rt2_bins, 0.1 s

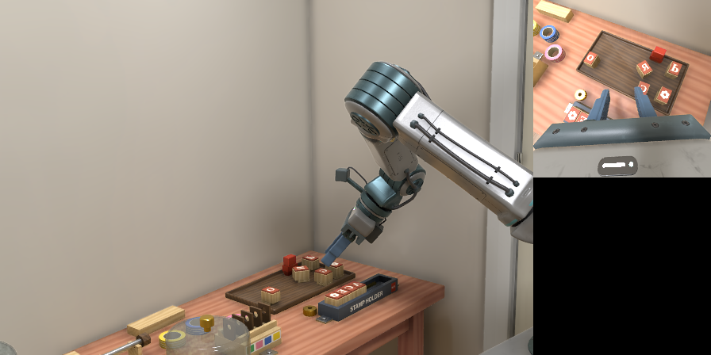R 616 -3 84, 51 38 -77, 60 -80 0, 41. Camera -575 1154 686, 74 -62 -25, -65 -76 -3

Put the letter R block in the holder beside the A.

0 132 128 128 130 126 114 161
